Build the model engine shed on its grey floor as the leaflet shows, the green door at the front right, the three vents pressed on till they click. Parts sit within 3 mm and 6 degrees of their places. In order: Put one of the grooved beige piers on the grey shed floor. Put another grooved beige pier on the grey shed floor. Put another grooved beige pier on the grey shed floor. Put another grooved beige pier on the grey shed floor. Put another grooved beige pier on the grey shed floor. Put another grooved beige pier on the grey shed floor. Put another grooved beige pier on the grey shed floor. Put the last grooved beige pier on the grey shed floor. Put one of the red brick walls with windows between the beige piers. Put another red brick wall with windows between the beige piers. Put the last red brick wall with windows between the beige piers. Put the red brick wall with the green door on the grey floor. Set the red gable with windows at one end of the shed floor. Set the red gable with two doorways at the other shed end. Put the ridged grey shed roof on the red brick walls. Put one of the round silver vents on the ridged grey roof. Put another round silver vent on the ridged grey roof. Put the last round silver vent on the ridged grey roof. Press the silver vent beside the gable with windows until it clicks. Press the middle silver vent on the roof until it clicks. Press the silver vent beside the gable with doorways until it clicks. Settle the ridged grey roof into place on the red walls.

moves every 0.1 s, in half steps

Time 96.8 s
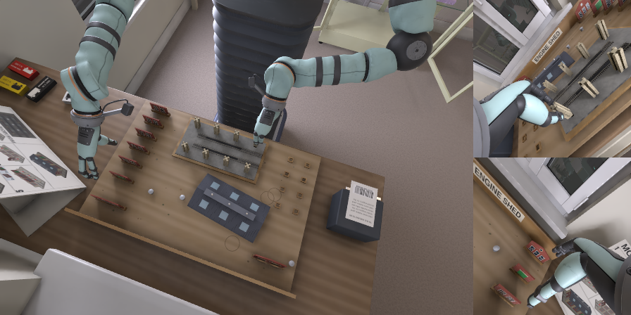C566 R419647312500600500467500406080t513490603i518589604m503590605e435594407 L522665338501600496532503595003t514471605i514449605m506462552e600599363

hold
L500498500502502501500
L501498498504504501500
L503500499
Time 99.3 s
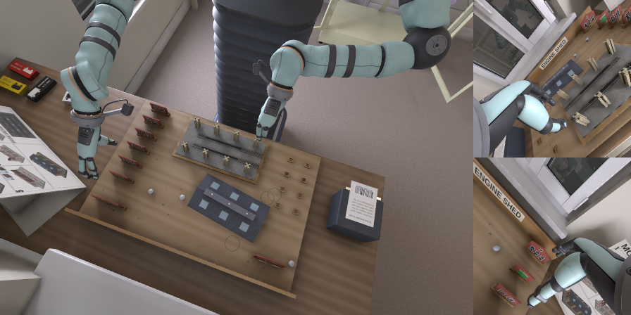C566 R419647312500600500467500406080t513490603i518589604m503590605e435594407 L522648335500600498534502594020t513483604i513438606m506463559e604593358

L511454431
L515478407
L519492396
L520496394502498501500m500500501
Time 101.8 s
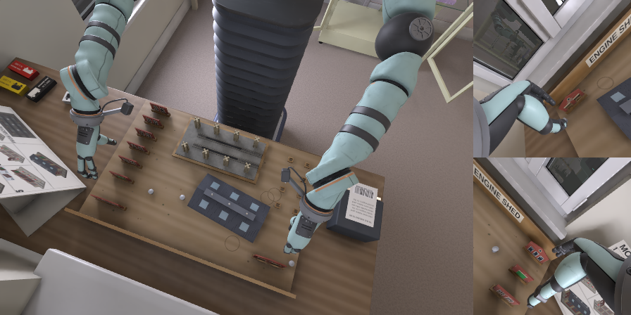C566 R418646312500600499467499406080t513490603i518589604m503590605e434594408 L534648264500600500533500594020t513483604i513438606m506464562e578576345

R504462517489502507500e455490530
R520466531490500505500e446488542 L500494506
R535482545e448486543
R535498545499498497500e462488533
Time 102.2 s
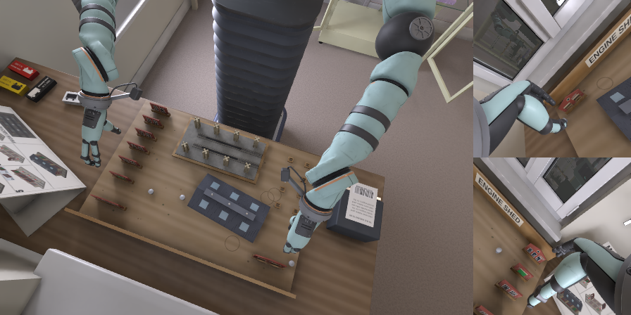C566 R423641319496600493466492406080t513490603i518589604m503590605e423592417 L534648264500600500533500594020t513483604i513438606m506464562e578576345

R521502529e479492516
R508500512
hold
hold
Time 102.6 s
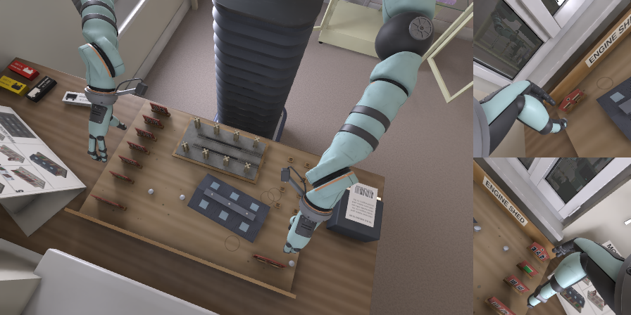C566 R425642321497600493467493406080t513490603i518589604m503590605e420592420 L534648264500600500533500594020t513483604i513438606m506464562e578576345

hold
R501516503t500505501i500495501m500495500
R501542503501500498500t500510501i500490501m500489500
R499570502t500511501i500488501m500488500
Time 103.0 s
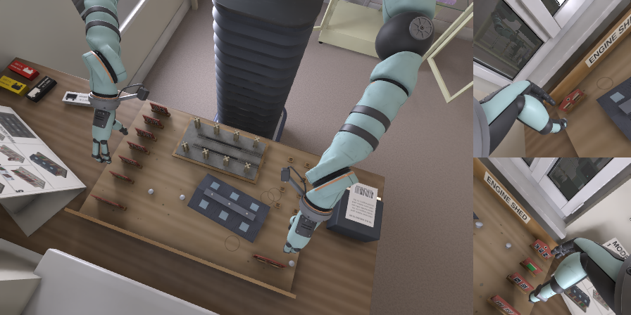C566 R425649321498600494467493406073t513496605i518581606m503582605e422593419 L534647264500600500533500594020t513483604i513438606m506464562e578576345

R502586501t500513500i500488500m500488500
R502576501t500512500i500489500m500488500
R501556503t500512500i500489500m500488500
R500528504t500513500i500489500m500488500
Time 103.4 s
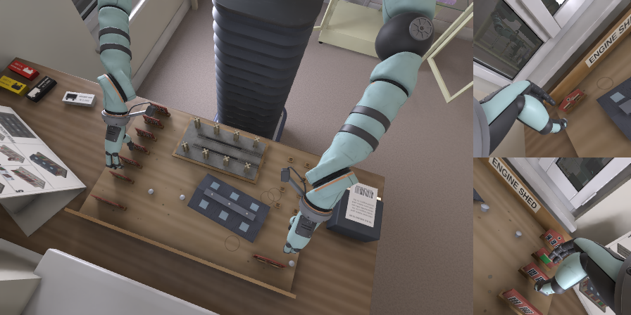C566 R425664321498600494467494406045t513510605i518568606m503568605e429597417 L534648264500600500533500594020t513483604i513438606m506464562e578576345

Rt500512500i500488500m500488500
Rt500510500i500494500m500495500
Rt500503500i500494500m500495500
Rt500503500m500497500
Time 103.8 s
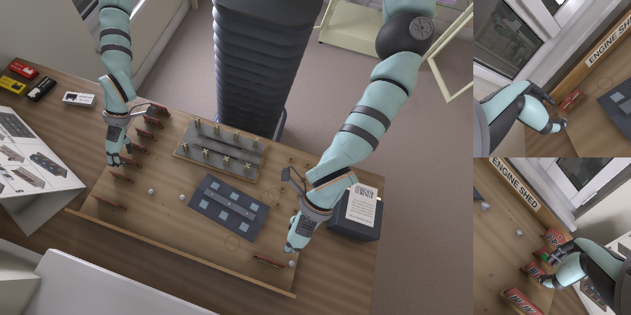C566 R425664322498600494467493406026t513520605i518558606m504559605e429597417 L534648264500600500533500594020t513483604i513438606m506464562e578576345

Rt501507498i500493498m500496499
Rt500502500i500499500m500498500
Ri500501500
hold
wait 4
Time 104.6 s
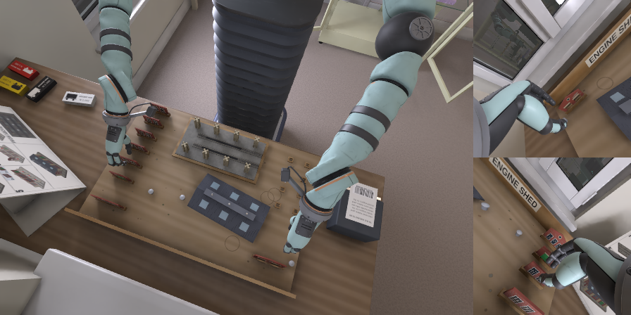C566 R425664322498600494467493406022t513522605i518557605m504557605e429597416 L534648264500600500533500594020t513483604i513438606m506464562e578576345

R501508503t500505500i500495500m500495500
R499518502
R499518502t500506500i500495500m500495500
R499514502t500505500i500495500m500494500
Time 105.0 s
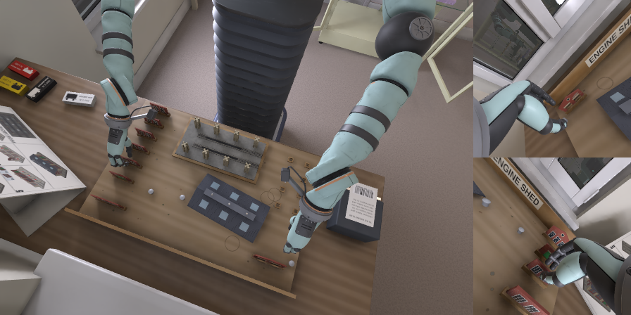C566 R424668322498600494467493406013t513527605i518552605m504552605e431598415 L534648264500600500533500594020t513483604i513438606m506464562e578576345

R501506503t500505500i500495500m500495500
Rt500505500i500495500m500494500
Rt500505500i500494500m500494500
Rt500506500i500494500m500495500
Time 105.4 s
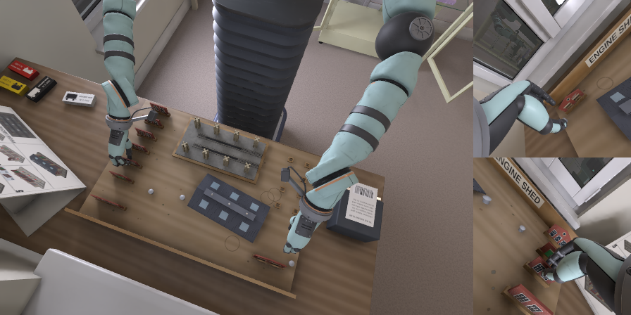C566 R424669322498600494467493406002t513532605i518547606m504546606e431598415 L534648264500600500533500594020t513483604i513438606m506464562e578576345

Rt500503499i500498499m500499499
Rt500508497i500497498m500498498
R501492503t501512495i499494496m500497497
R502484501t501514494m500496497
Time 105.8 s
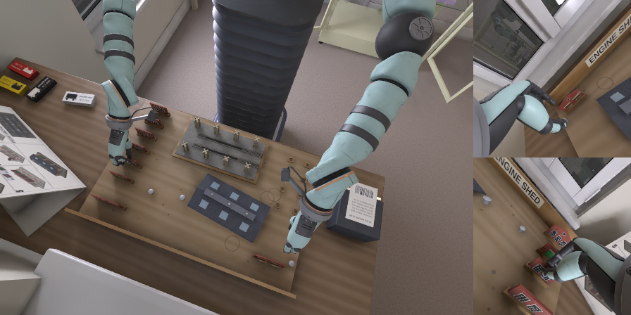C566 R425669322498600494467493406000t513533605i518544606m503545605e431598415 L534648264500600500533500594020t513483604i513438606m506464562e578576345

R499478502t501515495i499492496m500494498
R499474502
R501480503t501513496i500490497m501493498
hold
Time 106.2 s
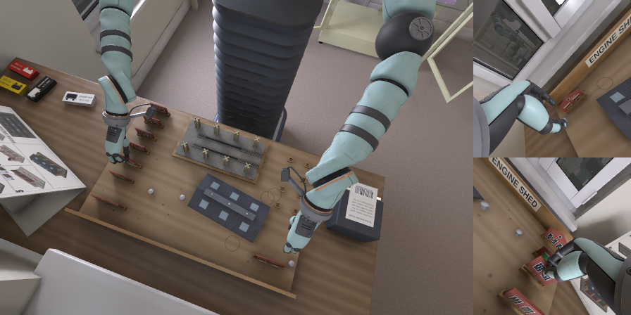C566 R424665321498600493467493406000t513534605i517545606m503545606e429597416 L534648264500600500533500594020t513483604i513438606m506464562e578576345

hold
hold
hold
R504468501
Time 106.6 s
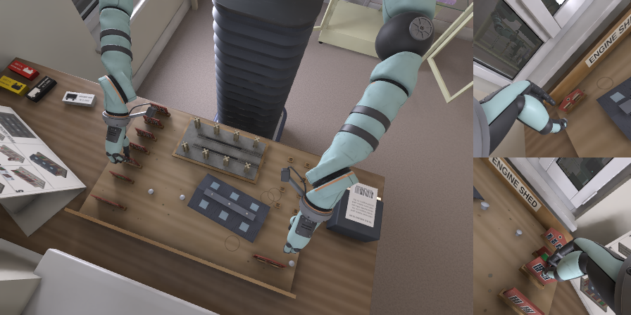C566 R425665321498600494467493406000t513533605i519544606m504544606e429597416 L534648264500600500533500594020t513483604i513438606m506464562e578576345

R512438502
R537426503498498499500e479490509
R566430501
R587452500498498499500
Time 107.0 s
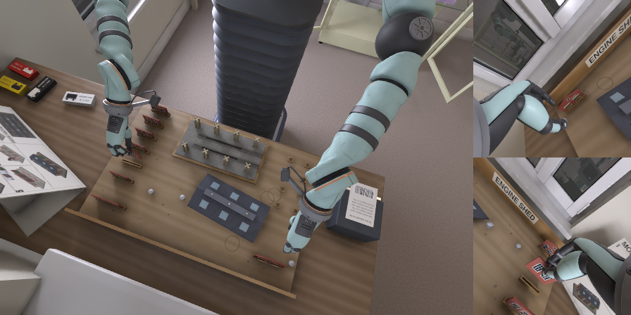C566 R432651321498600493468493406000t513533605i519544606m504544606e426596419 L534647264500600500533500594020t513483604i513438606m506464562e578576345

R603478498499496497500
R610492498499496497500
R610496498498498499500
R609496500496498499500e553518479
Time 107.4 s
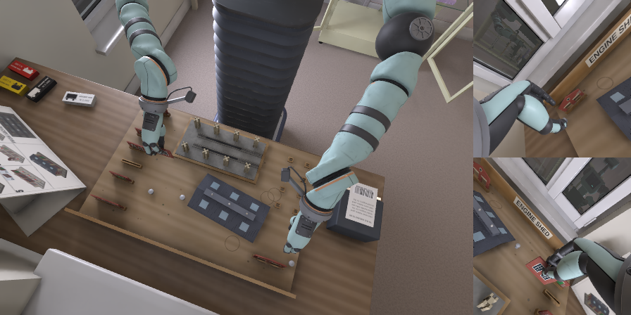C566 R456648320500600491470492405000t513533605i519544606m504544606e435602416 L534648264500600500533500594020t513483604i513438606m506464562e578576345

R607498499t502514494
R607498499499498497500
R609498500499496497500
R607496499
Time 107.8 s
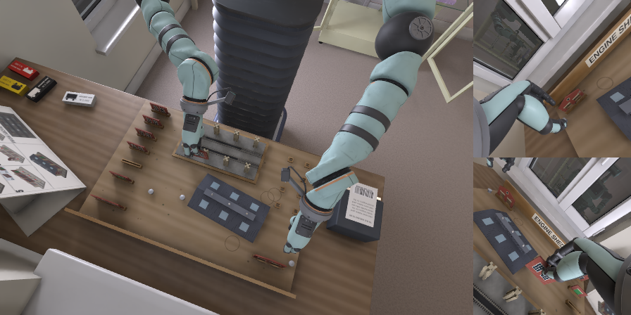C566 R477648320501600490471491405000t514533605i519544606m504544606e449605412 L534648264500600500533500594020t513483604i513438606m506464562e578576345

R605496499496498499500e565502475
R598498500497498497500e558498477
R583498501499498497500e554496480
R553510501
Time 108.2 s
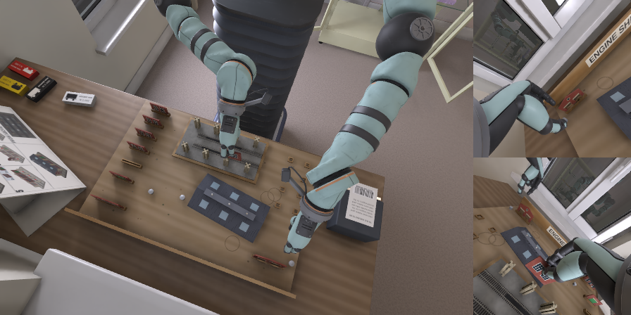C566 R502649319502599489472490404000t514533605i519544606m504544606e462606407 L534648264500600500533500594020t513483604i513438606m506464562e578576345

R523520502498498499500
R507516503
R501508503
R497502503
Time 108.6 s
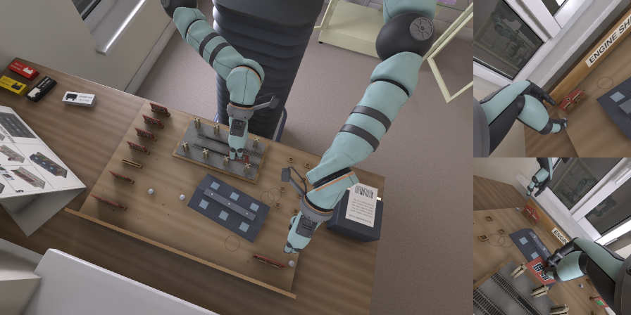C566 R505653319503599488473489404000t514533605i519544606m504544606e465605407 L534648264500600500533500594020t513483604i513438606m506464562e578576345

hold
hold
hold
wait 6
R497496503
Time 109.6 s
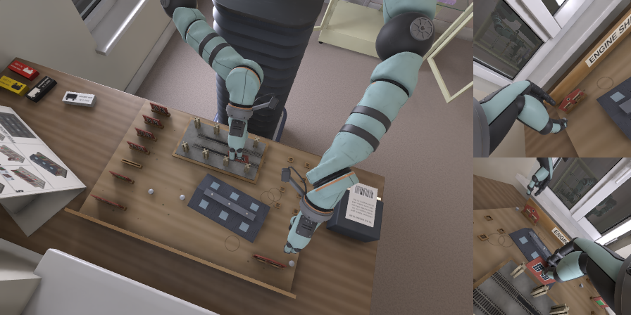C566 R505653319503599488473489404000t514533605i519544606m504544606e465606407 L534648264500600500533500594020t513483604i513438606m506464562e578576345

hold
hold
hold
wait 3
R497498501503504499500
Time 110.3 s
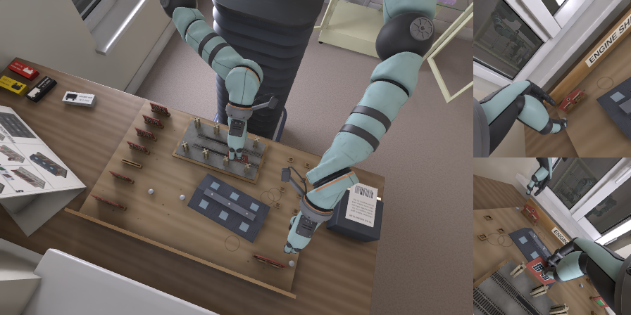C566 R504653319503599488473490404000t514533605i519544606m504544606e465606407 L534648264500600500533500594020t513483604i513438606m506464562e578576345

R496498500504506500500
hold
R499498502500502500500
R499502502
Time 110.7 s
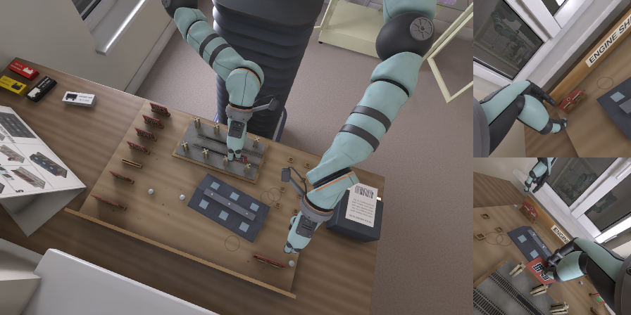C566 R504653319503599490470491405000t514533605i519544606m504544606e466605407 L534648264500600500533500594020t513483604i513438606m506464562e578576345

R497506503
hold
R494502504
R497504503
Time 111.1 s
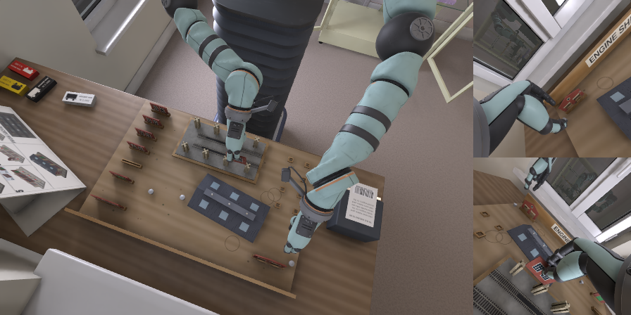C566 R503655319503599490470491405000t514533605i519544606m504544606e466605407 L534648264500600500533500594020t513483604i513438606m506464562e578576345

R499506504
R499504502
hold
hold
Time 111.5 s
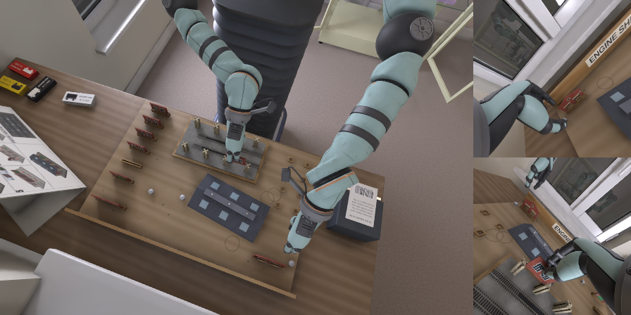C566 R503656319503599490470491405000t514533605i519544606m504544606e466605407 L534648264500600500533500594020t513483604i513438606m506464562e578576345

R499496504
hold
hold
R504506501502500505500e507488488
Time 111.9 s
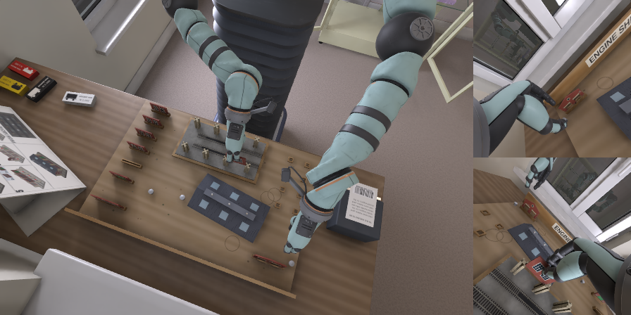C566 R503656319502599490470491405000t514533605i519544606m504544606e466605407 L534648264500600500533500594020t513483604i513438606m506464562e578576345

R506516500505500510500e515482478
R506522500504498512500e515480476 L500496504
R504526501503498510500e513480477
R501528503t502514495m500493496e510480478
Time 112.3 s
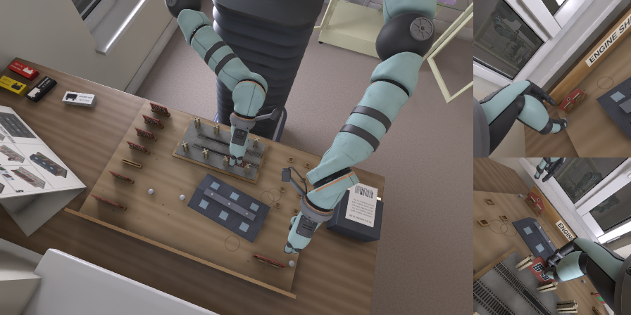C566 R505662319494600493471492405000t514533605i519544606m504544606e469602402 L535648264500600500533500594020t513483604i513438606m506464562e578576345

R499526502e509484482
R499518502500500500500e507488488
R499508504e503492491
Re500494494
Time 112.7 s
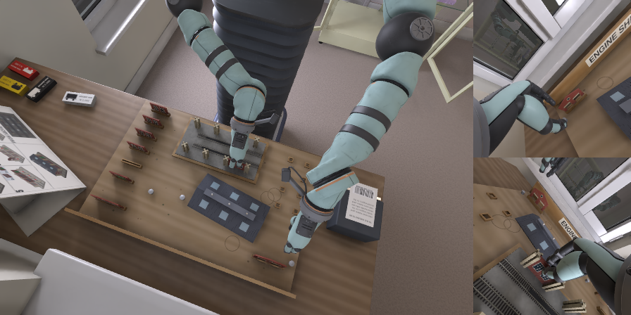C566 R505666319494600493471492405000t514533605i519544606m503544605e470599400 L535648264500600500533500594020t513483604i513438606m506464562e578576345

R499498504
hold
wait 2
Rt500507498i499495498m500497499
R499496502t499500500i500499500m500499500
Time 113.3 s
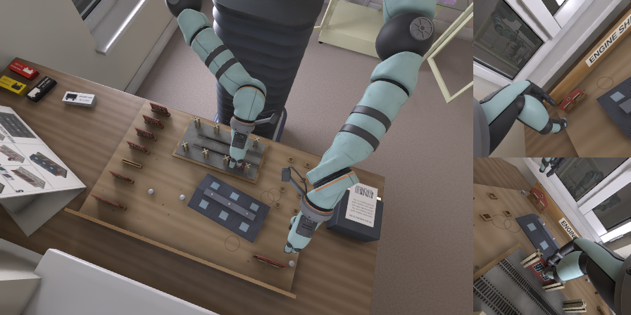C566 R505666319494600493471492405000t514533605i519544606m503544605e470599400 L535648264500600500533500594020t513483604i513438606m506464562e578576345

Rt500499500i500501500m500501500e498494493
Rt500499500i500502500m500502500
Rt500498500i500503500m500503500
R499492504t500498500i500503500m500503500e498492493
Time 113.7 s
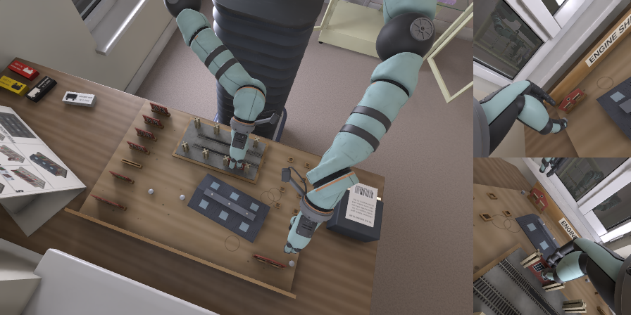C566 R505666319494600493471492405003t513530605i519547606m503546606e469598399 L535648264500600500533500594020t513483604i513438606m506464562e578576345

R499472504t500492499i500508499m500509499e486490493
R495454502t500492499i499510499m500510499e476494495
R481462506500502500500m500508500e470500501
R466476511t499496500i499504500
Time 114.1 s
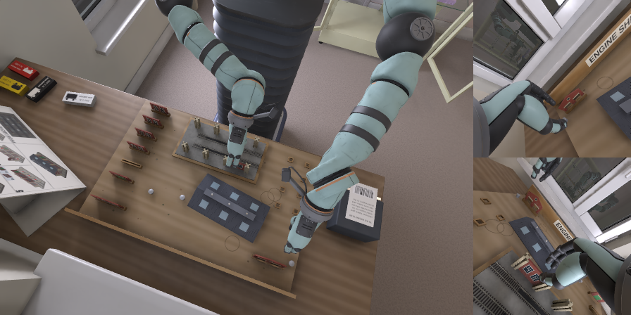C566 R502659319494600493471492405020t513523604i518556605m503556605e464597399 L535648264500600500533500594020t513483604i513438606m506464562e578576345

R439488514
R415496517501502498500
R402498521
R400496522
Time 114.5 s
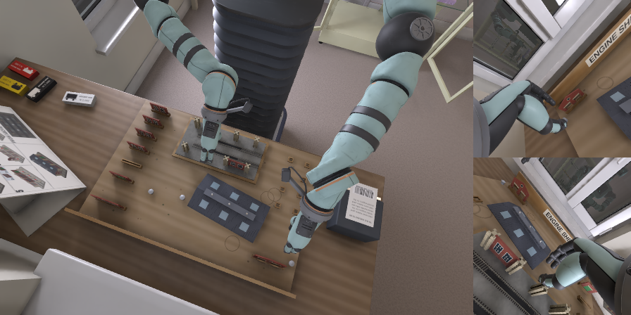C566 R483659323495600493470492405022t513521605i518556605m503556605e449599404 L534648264500600500533500594020t513483604i513438606m506464562e578576345

R400498522499502497500
R401498521
R401498521500502500500
R401496519500502500500e438478528
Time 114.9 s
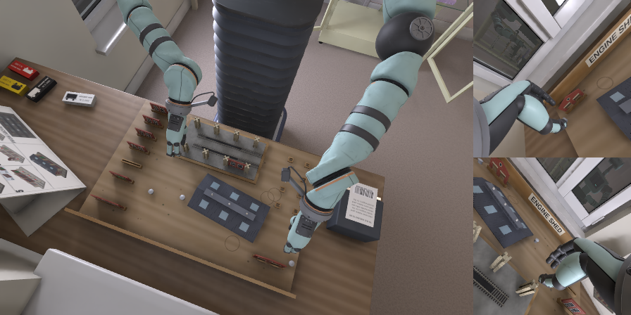C566 R461659327496600493468492405022t513521605i518556605m503556605e433598413 L534648264500600500533500594020t513483604i513438606m506464562e578576345

R403496519501502498500e441472527
R402498521501502498500e446474529
R401498521e451474529
R405498520501502498500e458474527
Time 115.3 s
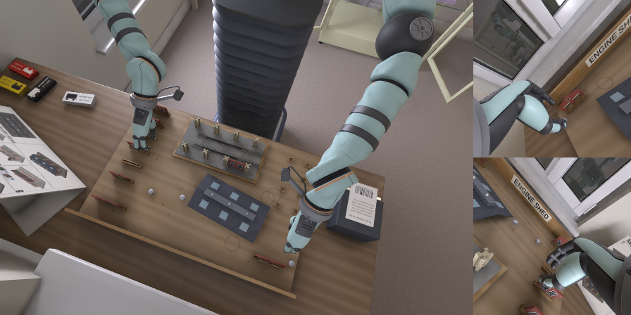C566 R439659331497600493467493406022t513521605i518556605m503556605e420592420 L534648264500600500533500594020t513483604i513438606m506464562e578576345

R421500518e471480521
R442506513500502500500e482488513
R469522508e499502502
R492532504
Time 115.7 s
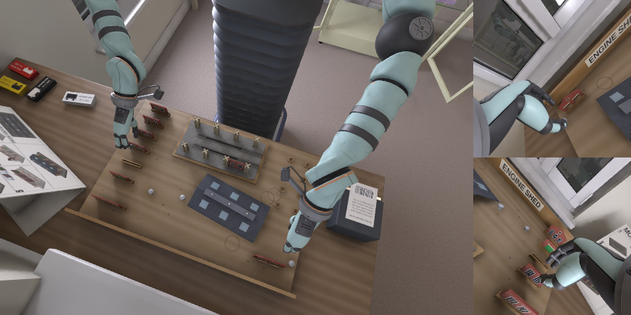C566 R428661333498600494466493406022t513521605i518556605m503556605e416589423 L534648264500600500533500594020t513483604i513438606m506464562e578577345

R502520501
hold
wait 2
R501498503
hold
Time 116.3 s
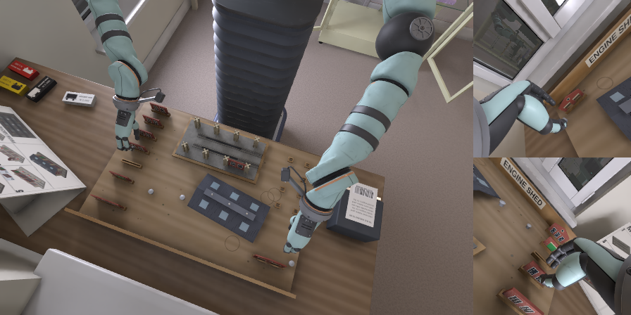C566 R428665333497600494466493406022t513521605i518556605m503556605e418591423 L534648264500600500533500594020t513483604i513438606m506464562e578576345

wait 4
R502496501
R504496501
hold
hold
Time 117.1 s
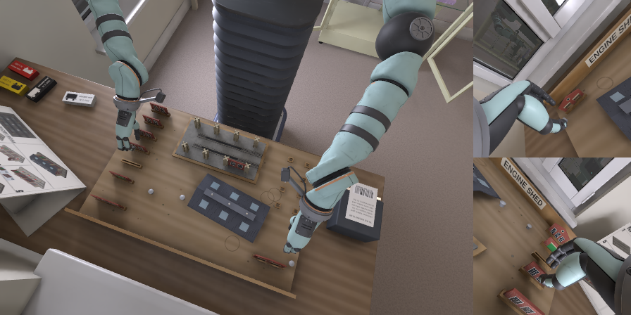C566 R429665333497600494466493406022t513521605i518556605m503556605e418591423 L534648264500600500533500594020t513483604i513438606m506464562e578576345

hold
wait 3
R499508502t500506500i500496500m500495500
R499518504
R500518504498498499500t500506500i500495500m500495500
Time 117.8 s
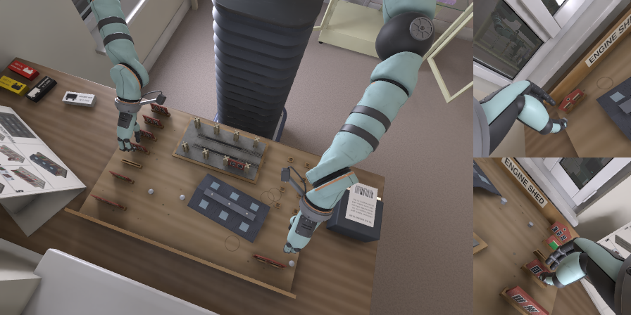C566 R429668333498600494466493406014t513526605i518553605m503552605e419592423 L534648264500600500533500594020t513483604i513438606m506464562e578576345

R501514503t500505500i500495500m500495500
R502506501500500500500t500505500i500495500m500495500
Rt500505500i500495500m500495500
Rt500505500i500495500m500494500
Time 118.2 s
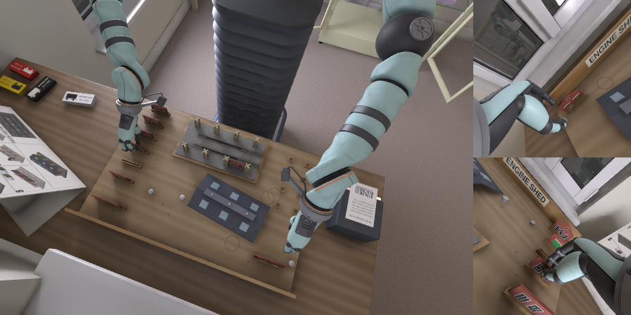C566 R429669333498600493467493406003t513531605i518548605m503547606e420593422 L534648264500600500533500594020t513483604i513438606m506464562e578576345

Rt500505500i500495500m500494500
Rt500503500i500495500m500499500
Rt500505498i500498499m501499499
R501492503t501510495i499496497m501497497
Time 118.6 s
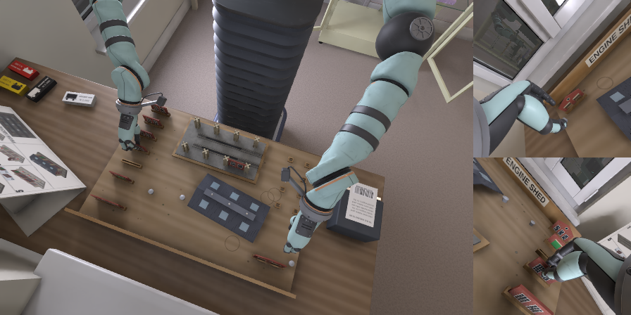C566 R429669333498600493467493406000t513532605i518545606m503545606e420593422 L534648264500600500533500594020t513483604i513438606m506464562e578576345

R499486502t501514494i499494496m501495497
R499478502t501512495
R501474503i500493497m500495498
R501480503
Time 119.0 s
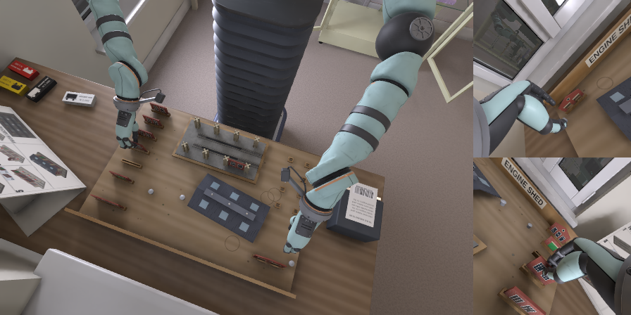C566 R429665333498600493467493406000t513534604i518545605m504545605e418592423 L534648264500600500533500594020t513483604i513438606m506464562e578576345

hold
hold
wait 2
R504470501
R511444500498500499500
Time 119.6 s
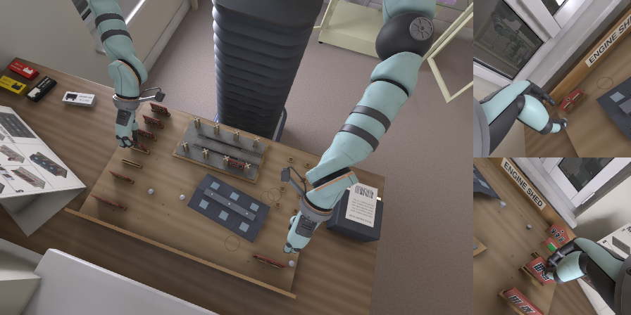C566 R429662333498600493467493406000t513534604i518545605m504545605e417590424 L534648264500600500533500594020t513483604i513438606m506464562e578577345

R530430499e484474496
R555430495499498497500
R576450490
R592474487498498499500
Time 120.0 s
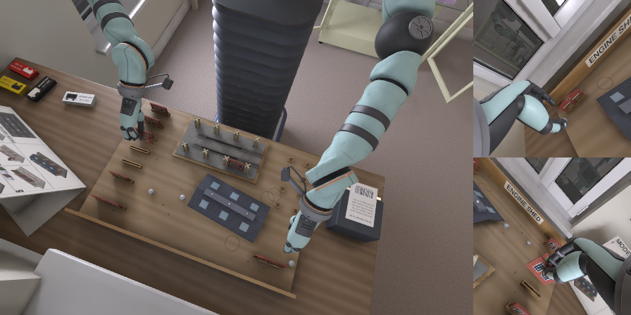C566 R440649332499600492467492406000t513534604i518545605m504545605e416587422 L534648264500600500533500594020t513483604i513438606m506464562e578576345

R599488488
R600496488499500497500e547526464
R599498488497500497500e550524463
R599498488e556524463
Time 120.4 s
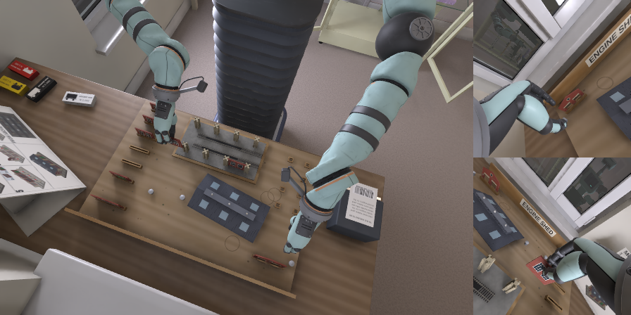C566 R462649328500600490468491406000t513534604i518545605m504545605e426593415 L534648264500600500533500594020t513483604i513438606m506464562e578576345

R599496488498498499500e562522465
R596496489e564518466
R589496490499498497500e560512471
R573500493e551510476
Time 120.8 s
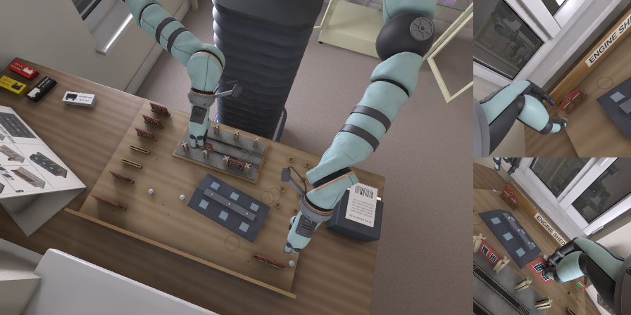C566 R483648325501599490469491405000t513534604i518545605m504545605e439598408 L534648264500600500533500594020t513483604i513438606m506464562e578576345

R544510495498498499500e535506485
R520520499e521506495
R506516502e509502499
R499510504
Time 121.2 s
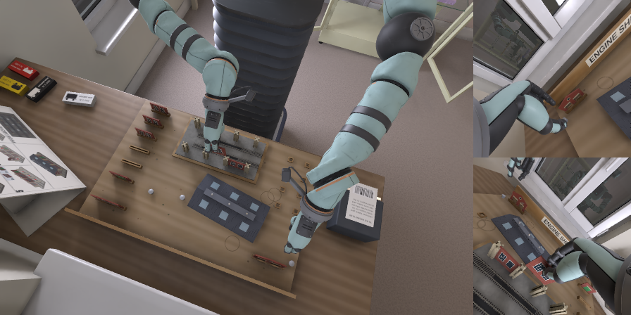C566 R489652324501599489469490405000t513534604i518545605m504545605e445599406 L535648264500600500533500594020t513483604i513438606m506464562e578576345

R499502504498500499500
R499498502
R499498502
Rt502511496m500494497
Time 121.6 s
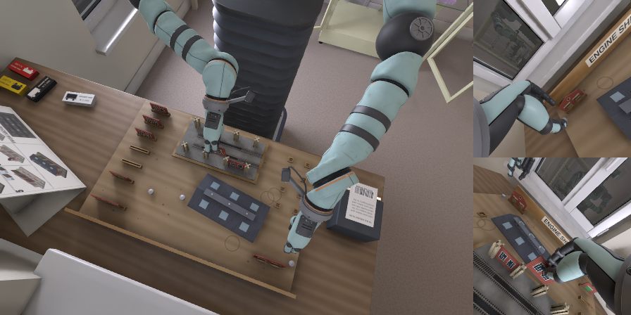C566 R489653324502599488469490405000t513534604i518545605m504545605e445599406 L534648264500600500533500594020t513483604i513438606m506464562e578576345

hold
hold
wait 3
R499496504
hold
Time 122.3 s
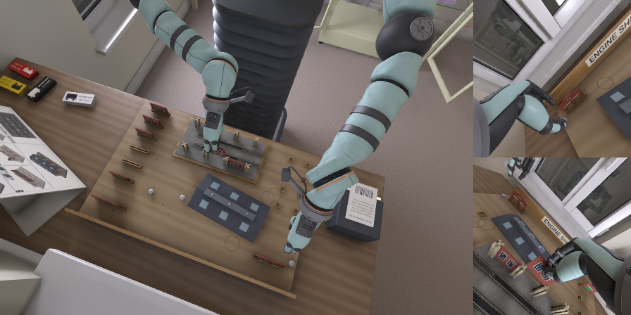C566 R489653325502599488469490405000t513534604i518545605m503544605e445599406 L534648264500600500533500594020t513483604i513438606m506464562e578576345

hold
hold
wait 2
R497498501501494498500
R495498502501488496500
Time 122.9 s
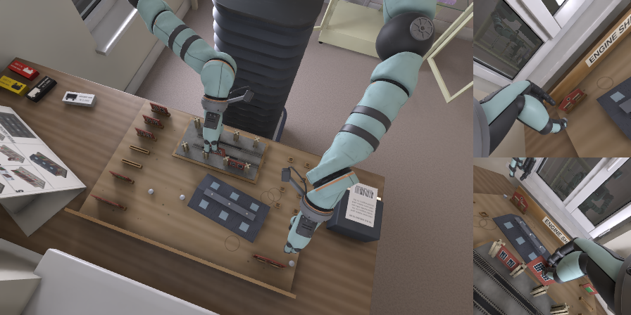C566 R489653325503599489472490404000t513534604i518545605m503544605e444599406 L535648264500600500533500594020t513483604i513438606m506464562e578576345

R495498502501490498500
R497498501
R499502502
R501506503
